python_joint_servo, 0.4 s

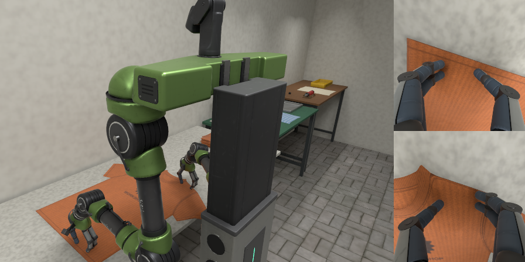R joints 29 -10 111 22 -68 145, 428 -371 829, 0 0 -100, -100 -7 0, 58, tips 0 -38 146, 12 37 147, -12 37 147. L joints 1 -16 117 -10 -62 -165, 427 242 830, 0 0 -100, 97 24 0, 54, tips 0 36 145, 12 -35 147, -12 -35 147. Torso joints 655. Base. Camera -470 651 1670, 59 -72 -36, -76 -65 3
right.servo_j([0.509, -0.168, 1.943, 0.385, -1.192, 2.526])
right.gripper.move(0.058)
right.move_thumb(0.000, -0.038, 0.146)
right.move_index(0.012, 0.037, 0.147)
right.move_middle(-0.012, 0.037, 0.147)
left.servo_j([0.016, -0.277, 2.038, -0.167, -1.081, -2.886])
left.gripper.move(0.054)
left.move_thumb(0.000, 0.036, 0.145)
left.move_index(0.012, -0.035, 0.147)
left.move_middle(-0.012, -0.035, 0.147)
torso.move(0.655)
base.move(0.000, 0.000, 0.000)

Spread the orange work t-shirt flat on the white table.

right.servo_j([0.509, -0.168, 1.941, 0.385, -1.190, 2.527])
right.gripper.move(0.047)
right.move_thumb(0.000, -0.036, 0.145)
right.move_index(0.012, 0.035, 0.146)
right.move_middle(-0.012, 0.035, 0.146)
left.servo_j([0.013, -0.277, 2.035, -0.169, -1.078, -2.883])
left.move_index(0.012, -0.036, 0.147)
left.move_middle(-0.012, -0.036, 0.147)
